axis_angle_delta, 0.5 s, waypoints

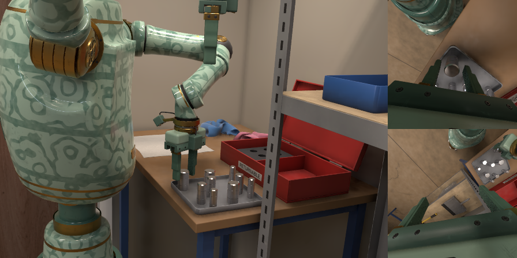R 327 -250 389, 0 0 -100, 0 100 0, 110. L 282 28 51, -1 0 -100, 65 76 0, 48. Base. Camera 311 -1039 449, -1 97 -25, 100 2 5

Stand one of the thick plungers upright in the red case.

right position: 0.0 0.0 0.0
left position: 0.0 0.0 -0.3; rotation: -0.83 0.05 -0.56 0.1; gripper: 0.8
base: 0.0 0.0 0.0
